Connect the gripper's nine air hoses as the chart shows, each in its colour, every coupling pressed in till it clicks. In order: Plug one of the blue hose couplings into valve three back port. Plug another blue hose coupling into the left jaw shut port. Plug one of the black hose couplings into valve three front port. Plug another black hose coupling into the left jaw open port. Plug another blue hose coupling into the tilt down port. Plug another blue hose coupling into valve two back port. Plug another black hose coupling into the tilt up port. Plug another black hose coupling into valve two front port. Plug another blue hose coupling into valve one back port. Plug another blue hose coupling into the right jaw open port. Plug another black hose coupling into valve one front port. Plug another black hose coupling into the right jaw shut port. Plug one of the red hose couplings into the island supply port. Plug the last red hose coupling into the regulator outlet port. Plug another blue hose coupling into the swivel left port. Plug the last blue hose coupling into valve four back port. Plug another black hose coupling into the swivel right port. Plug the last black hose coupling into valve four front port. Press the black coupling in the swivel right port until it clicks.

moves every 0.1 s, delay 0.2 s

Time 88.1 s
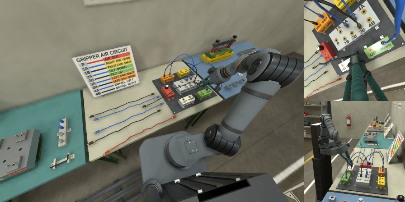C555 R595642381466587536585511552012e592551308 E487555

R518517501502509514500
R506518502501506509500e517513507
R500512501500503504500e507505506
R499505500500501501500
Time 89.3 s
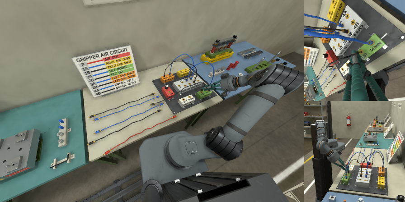C555 R606650381451575546586533538012e610563310 E487555

R503503498500500502500
R503504499
R501505500
R500506500
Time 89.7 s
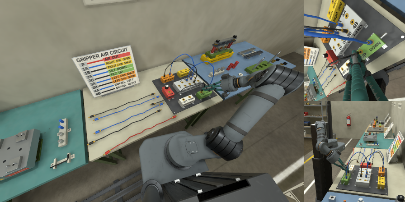C555 R607651381450574546586534538012e611564310 E487555

R499507500
R500507500
R500507500
R499507500
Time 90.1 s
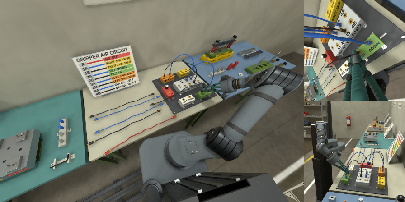C555 R607653381450573546586534538012e612565311 E487555

hold
hold
R499502500499500500500
hold
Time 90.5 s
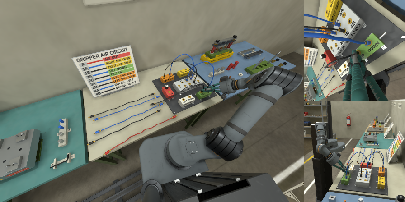C555 R607655381450573546586534538012e612566312 E487555

hold
R499505500
R499508500
R498511501
R498514501
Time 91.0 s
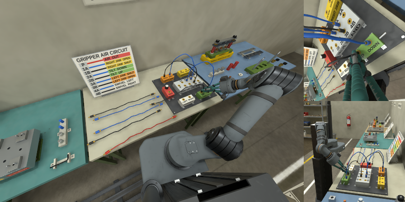C555 R607655381450574546586534538012e612566312 E487555

R498514501
R498509501
R499505500499499499500
R499501500499499500500
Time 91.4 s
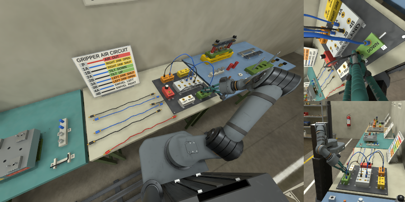C555 R607656382450573547586535538012e613567313 E487555

R499499500
R499498500
hold
hold
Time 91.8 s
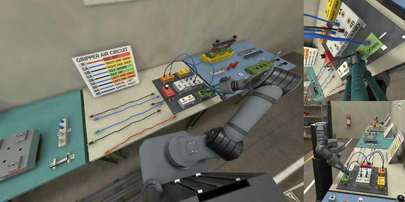C555 R607656381450573546585535538012e613567312 E487555

hold
R499498500500500500513
hold
hold
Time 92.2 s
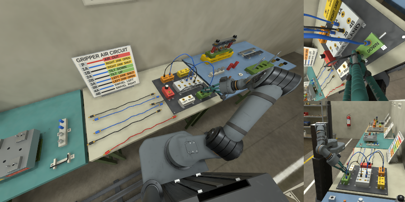C555 R607656381450573546586535538012e613567312 E487555

hold
hold
hold
R503496497499499501500
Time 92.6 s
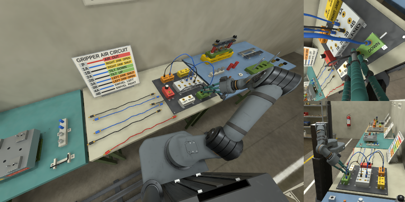C555 R607656381450573546586535538025e613566312 E487555

R507490493496498502500
R509484487492497503500
R508479482489496504500
R500479478488495503500
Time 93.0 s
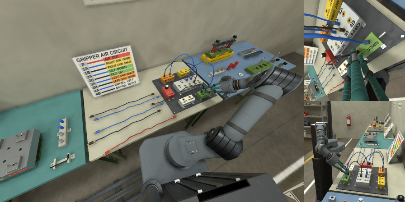C555 R608653380448574543585537539025e614567312 E487555

R485485478490496502500
R469491478492496502500
R458494476493496502500
R452496475494496501500
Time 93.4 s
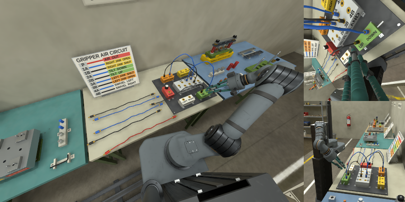C555 R607645371443577529581546537025e612564311 E487555

R449497476494497501500
R448499479493497502500
R446501483492496503500
R445504489491496503500
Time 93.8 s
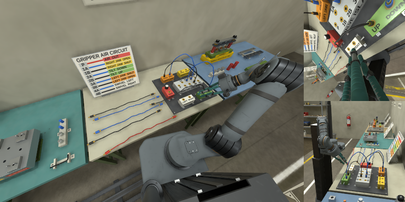C555 R588644361441578519578550536025e602555307 E487555

R444507495491496503500
R445509500491496503500e480504519
R447511505491497504500e481507525
R448512509491498504500e480510532
